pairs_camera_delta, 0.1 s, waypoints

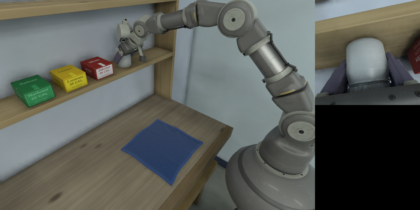R -168 -227 880, -52 35 78, -65 43 -63, 68. Camera 703, 2 -82 -58

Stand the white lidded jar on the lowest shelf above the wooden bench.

position x=+0 y=+2 z=+1 rotation rx=+0.0 ry=+0.1 rz=-0.1 grip=+26
